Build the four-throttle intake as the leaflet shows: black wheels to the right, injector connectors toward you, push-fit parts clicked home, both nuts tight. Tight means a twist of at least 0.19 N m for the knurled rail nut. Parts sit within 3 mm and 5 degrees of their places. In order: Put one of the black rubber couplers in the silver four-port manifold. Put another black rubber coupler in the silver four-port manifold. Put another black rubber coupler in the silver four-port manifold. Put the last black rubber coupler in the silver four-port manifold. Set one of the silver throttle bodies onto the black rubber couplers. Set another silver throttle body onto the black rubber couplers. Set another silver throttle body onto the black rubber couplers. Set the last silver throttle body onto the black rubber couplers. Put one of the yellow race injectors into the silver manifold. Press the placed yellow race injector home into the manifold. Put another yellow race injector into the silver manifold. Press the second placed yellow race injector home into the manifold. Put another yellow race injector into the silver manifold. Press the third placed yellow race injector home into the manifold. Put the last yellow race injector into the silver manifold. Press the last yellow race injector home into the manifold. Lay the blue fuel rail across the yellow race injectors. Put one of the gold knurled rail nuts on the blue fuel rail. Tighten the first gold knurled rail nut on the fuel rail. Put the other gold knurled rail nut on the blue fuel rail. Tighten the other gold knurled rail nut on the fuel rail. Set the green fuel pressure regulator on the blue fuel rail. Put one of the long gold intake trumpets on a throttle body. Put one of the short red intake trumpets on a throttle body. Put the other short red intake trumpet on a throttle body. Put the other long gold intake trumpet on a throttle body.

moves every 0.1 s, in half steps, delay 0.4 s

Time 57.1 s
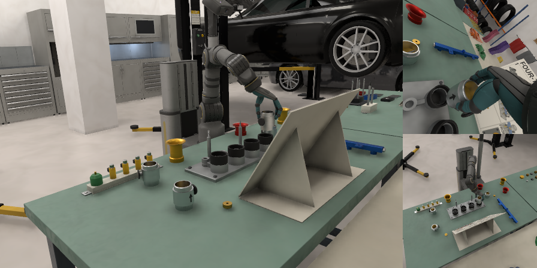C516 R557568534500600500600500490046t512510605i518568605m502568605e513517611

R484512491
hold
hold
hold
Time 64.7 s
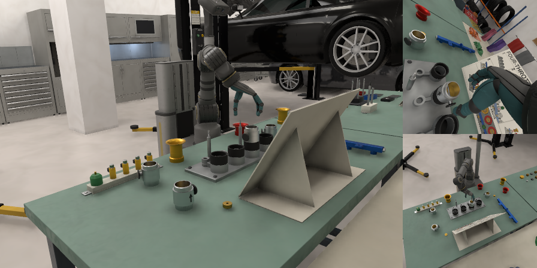C516 R537561522500600500600500492065t513501605i517578605m503578606e507520599

B489435501
B489436501
B490440501
B491446501
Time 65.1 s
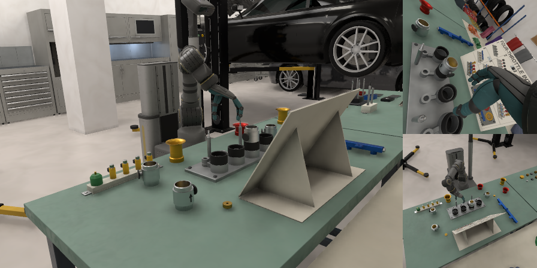C516 R517561507500600500600500493065t513501605i517578605m503578606e488520586

B492454500
B494464500
B496475500
B498487500
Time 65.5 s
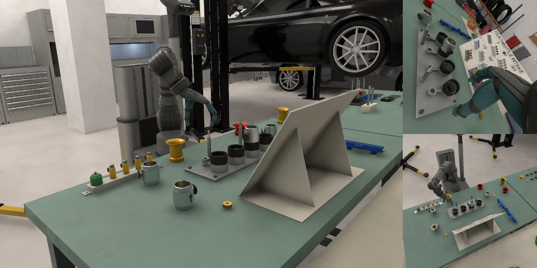C516 R495561491500600500600500493065t513501605i517578605m503578606e465520570

R503498502
hold
hold
hold
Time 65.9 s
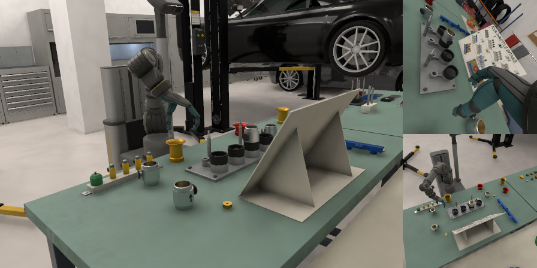C516 R483562483500600500600500493065t513501605i517578605m503578606e452520560

hold
R503500502
R517500515500502500500
R534500529500506500500
R561500550500510500500
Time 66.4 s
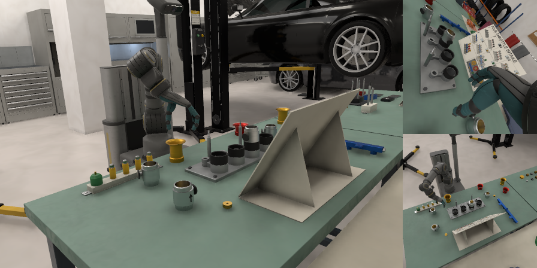C516 R483561483500600500600500493065t513501605i517578605m503578606e451520559

R582498566500514500500
R599498584500520500500
R607498590500524500500
R613500596500526500500
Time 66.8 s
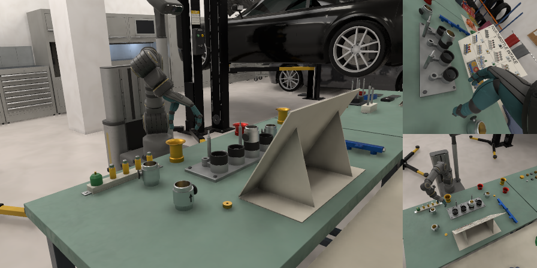C516 R486561486500600500600500491065t513501605i517578605m503578606e452519561

R615500597500526500500
R615500597500528500500
R615498597498530499500
R616498598499532497500
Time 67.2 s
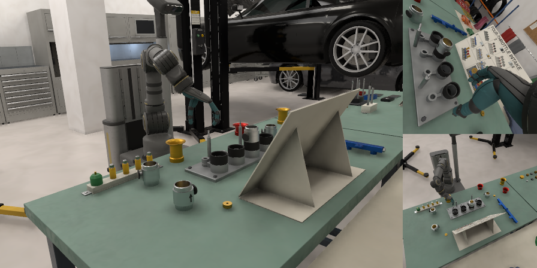C516 R502561498500600500598500480065t513501605i517578605m503578606e451516573

R616498598499532497500
R616500598501534498500
R615500600501534498500
R613504601501534498500
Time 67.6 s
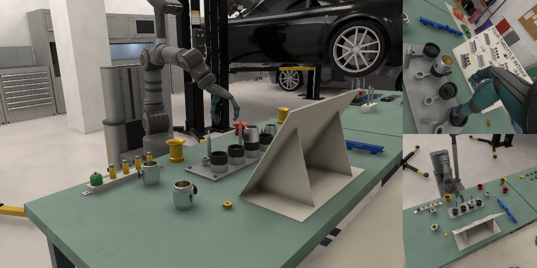C516 R520561513499600500594501465065t513501605i517578605m503578606e450515583

R608508605499534497500
R603516609499532497500
R596524614499532497500
R587532616499532497500
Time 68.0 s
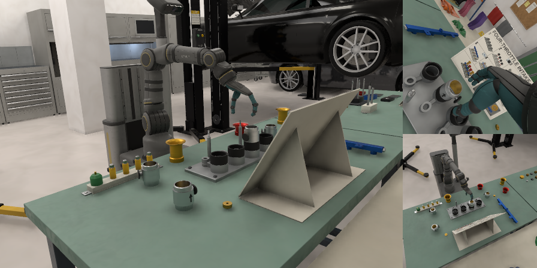C516 R538562529499600500586501449065t513501605i517578605m503578606e450515586

R580538621499532497500
R572544623499530497500
R566548625499528497500
R560554619499526497500
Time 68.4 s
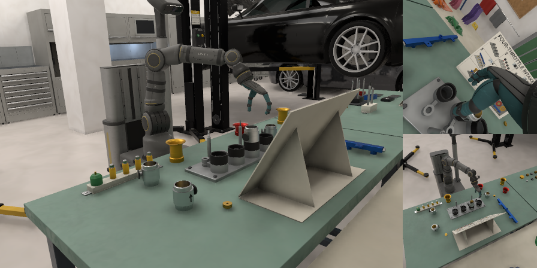C516 R554565546499600500576501435065t513501605i517578605m503578606e456516581

R553558612499522497500
R541558589501518498500
R527556565501512498500
R516540535e537520501
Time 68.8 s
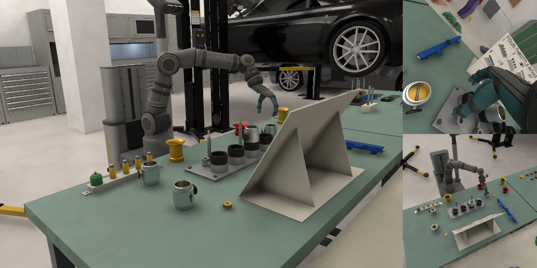C516 R566572566499600500564501423065t513501605i517578605m503578606e467518575

Re518512497
hold
hold
hold
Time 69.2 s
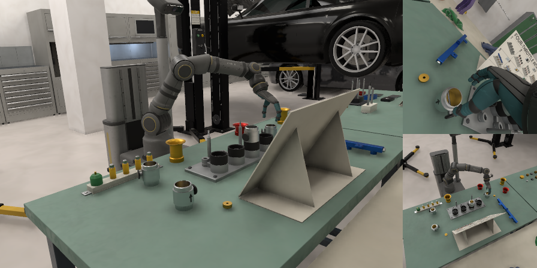C516 R572581580499600500557500418065t513501605i517578605m503578606e480524574

R498498499
hold
hold
R497498498
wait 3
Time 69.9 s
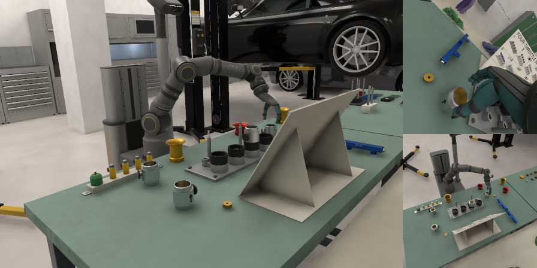C516 R573583581500600500556500417065t513501605i517578605m503578606e483526574

R498506496
R495516497500502500500
R495528497
R497540498
R499546497
R499548497t500502500i500497500m500498500
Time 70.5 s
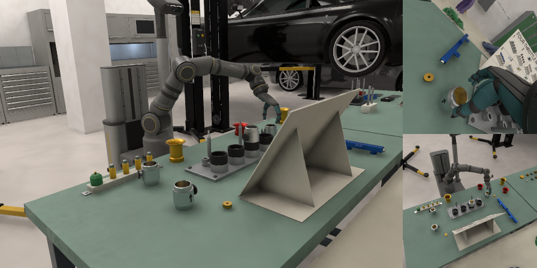C516 R572583581500600500556500417065t513501605i517578605m503578606e482525574

R499538497t500504500i500495500m500495500
R498526499i500495500
Rt500504500i500495500m500495500
R499506497t500504500i500495500m500495500
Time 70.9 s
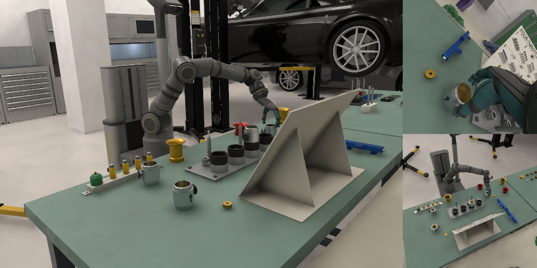C516 R572588581500600500556500417065t513501605i517578605m503578606e483526574

Rt500504500i500495500m500495500
Rt500504500i501500500m500495500
Rt500504500i500501500m500498500
Rt500507500i500495500m500498499
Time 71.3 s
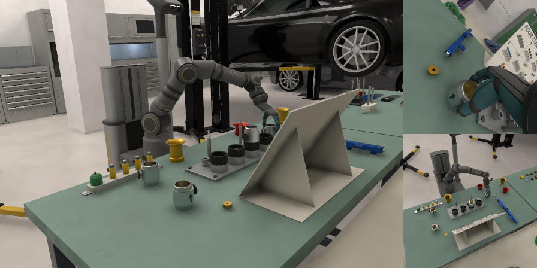C516 R572593581500600500556500417057t513504605i517573605m503573606e484527574

Rt501521497i500485498m500493498
Rt502534492i499476496m500487497
Rt503537490i499475495m500486497
Rt503538489i499474494m501485497
Ri500474494m501485497
Rt503538488
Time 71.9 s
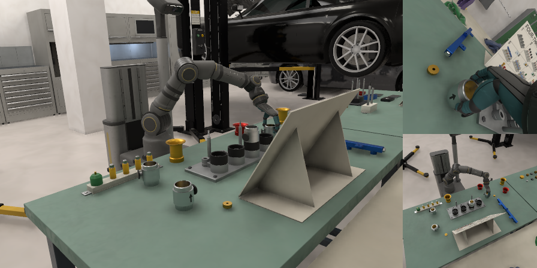C516 R572594581500600500556500417048t513509605i518569605m503569605e484527574

R498496499
R499482495500496500500
R495464488500490500500
R489440471500476500500
R482424452500464500500
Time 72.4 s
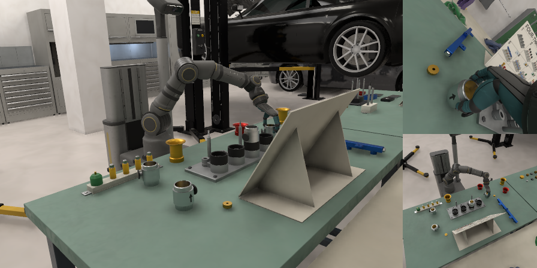C516 R572594581500600500556500417046t513510605i519568605m503568605e484527574

R475414432500450500500
R471412418500440500500t505538488
R469418410500432500500
R466428404500430500500
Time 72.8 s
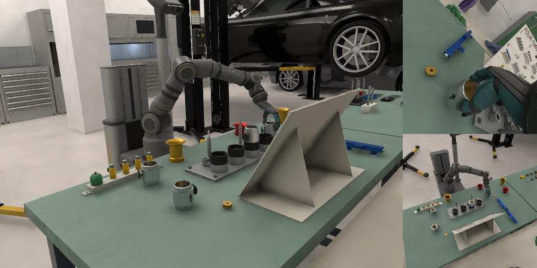C516 R572590580500600500559500420046t512510605i519568605m504569605e481525573

R465442398498430499500
R465460394498434499500
R466478396498440496500e473498475
R468494405499450497500e481504461
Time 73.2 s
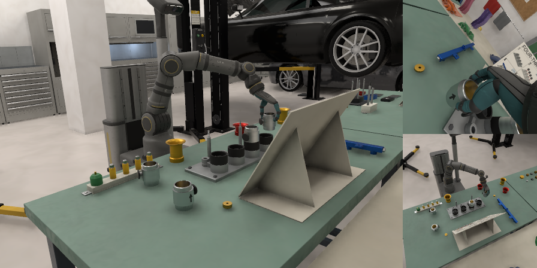C516 R567577568499600501581501441046t513510605i519568605m504568605e468519573

R475510425499462497500e488506458
R482520448500474500500e493506464
R489520471500484500500
hold
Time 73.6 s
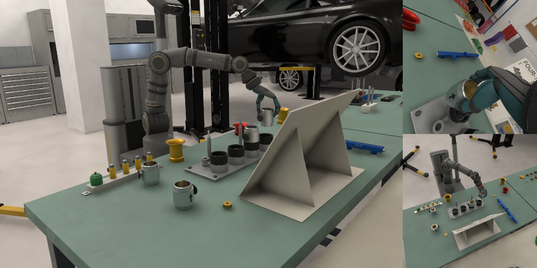C516 R562570553499600500596501473046t514510605i519568605m504568605e460517573

R497504494
hold
hold
hold
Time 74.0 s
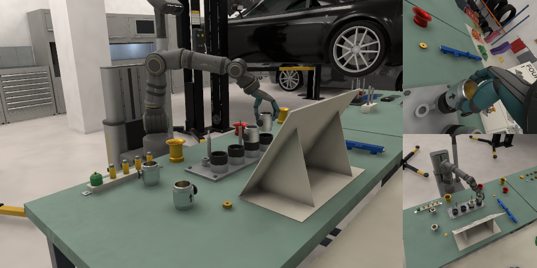C516 R559572543500600500600500490046t514510605i519568605m504568605e458518567

R499500497
R501506498497500501500
R501510498
R501512498496500500500
R500512496i498473493
R499514497
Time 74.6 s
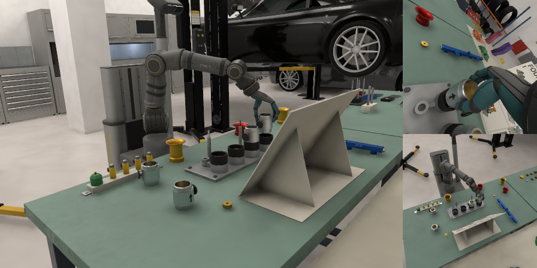C516 R559573542500600500600500492046t514510605i519568605m504568605e458518566

R499514497
R499514497
R499512497
R498512499
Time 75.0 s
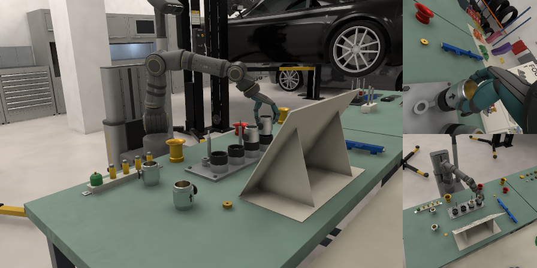C516 R559574542500600498600500492046t514510605i519568605m504568605e458518566

R498512499
R500514500
R500514500
R500514500
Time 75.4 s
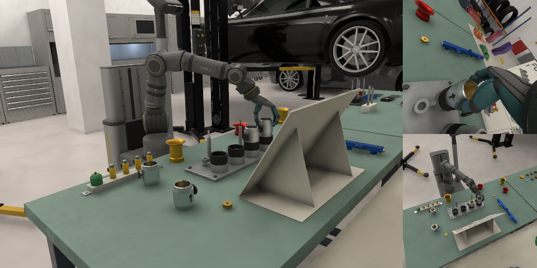C516 R559577542500600498600500492046t514510605i519568605m503568605e459518566

R498512499
R499516497
R499520497
R499524497
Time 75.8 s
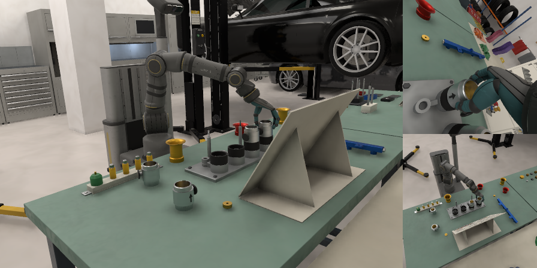C516 R559580542500600498600500492046t514510605i519568605m503568605e459518565

R498528499
R498532499
R498534499
R499496497
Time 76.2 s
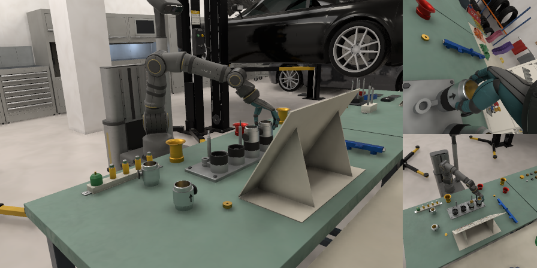C516 R559580542501600497600499492046t514509605i518568605m503568605e459518565

hold
hold
R498494499500500500500
hold
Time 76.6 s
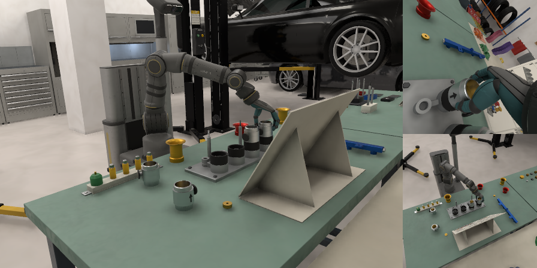C516 R559581542501600497600499492046t514509604i519568605m503567605e459519564

hold
R498490499
R498486499
hold
R498486499
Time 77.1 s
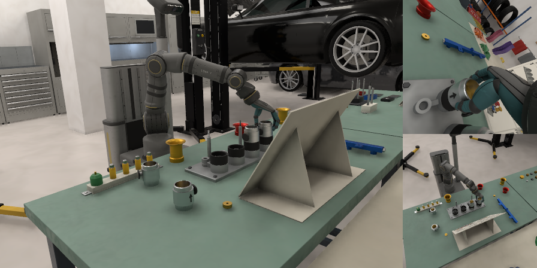C516 R559581542500600498600499492046t514509605i519568605m503567605e459519565

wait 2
R498490499t500521497i499487498m500493498
R498492499t500501500i500500501m499500500
Rt500499500i500501500m500501500
Rt500499500i500502500m500502500
R497498501501500503500t500499500i500502500m501502500
R497498501t500498500i500502500m500503500
R498486499t500493500i500508500m501509500
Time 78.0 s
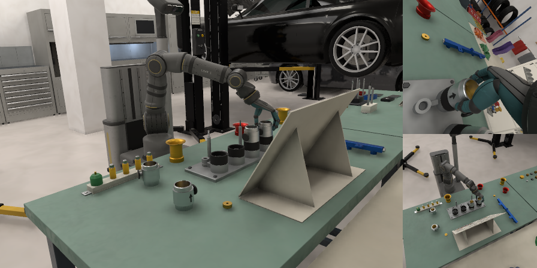C516 R559581542500600498600499492048t514508605i519568605m503567605e459518565

R498470499t500492500i499510500m501512500
R498450499t499495500i499507500m500508500
R498440499i499502500m500502500
R498450499t499501500i499498500
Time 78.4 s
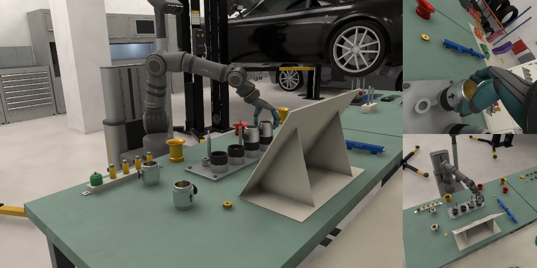C516 R559580542500600498600500492053t514506605i519571606m503570606e459518565

hold
hold
R501494498
hold
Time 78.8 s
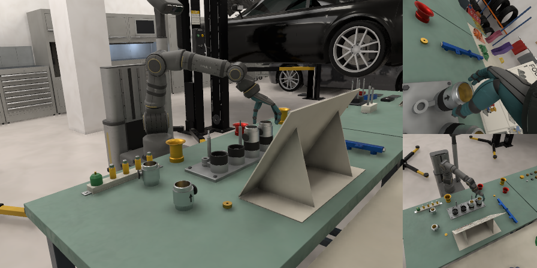C516 R559575542499600498600500492069t513499605i518580606m503580606e459518567

hold
R491488488503508499500
R483480474503516499500
R463478448505530499500
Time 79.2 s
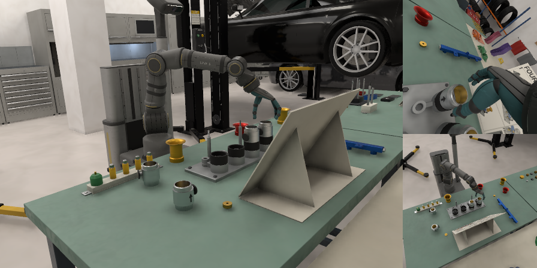C516 R559570542499600498600500492066t513500605i517578606m503578606e458518567

R447482425508544498500
R431490404511560497500
R424494393512572495500
R422498392513578494500
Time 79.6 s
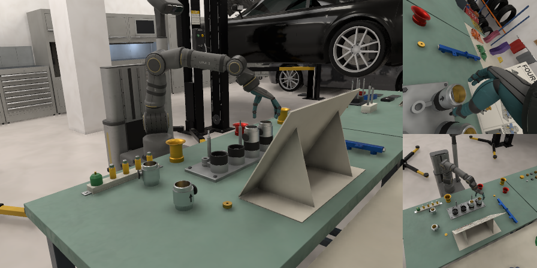C516 R558569541500600498599500490066t513500605i517578606m503578606e458517568

R423500394514580492500
R425500398512580491500
R428500402511580490500
R430500406509580489500
